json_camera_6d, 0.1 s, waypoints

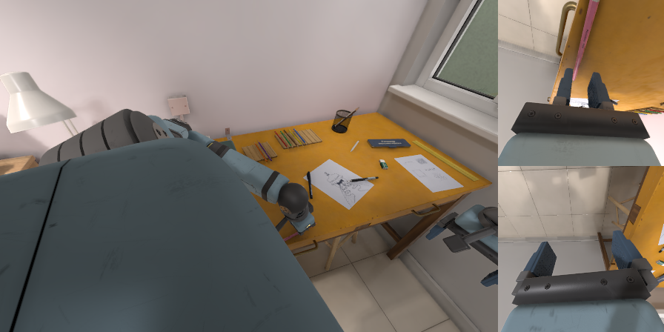R 446 184 422, 0 74 67, -43 -61 67, 94. L 157 182 631, 28 59 76, -48 -59 64, 28. Camera 602, 0 -74 -67
{"right": {"position": [0.446, 0.184, 0.422], "rotation": [-0.901, 0.291, -0.321, -0.433, -0.605, 0.668], "gripper": 0.094}, "left": {"position": [0.157, 0.182, 0.631], "rotation": [-0.829, 0.546, -0.120, -0.484, -0.593, 0.644], "gripper": 0.028}}

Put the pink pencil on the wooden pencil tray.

{"right": {"position": [0.446, 0.184, 0.422], "rotation": [-0.901, 0.291, -0.321, -0.433, -0.605, 0.668], "gripper": 0.094}, "left": {"position": [0.159, 0.191, 0.628], "rotation": [-0.839, 0.533, -0.111, -0.464, -0.595, 0.656], "gripper": 0.028}}
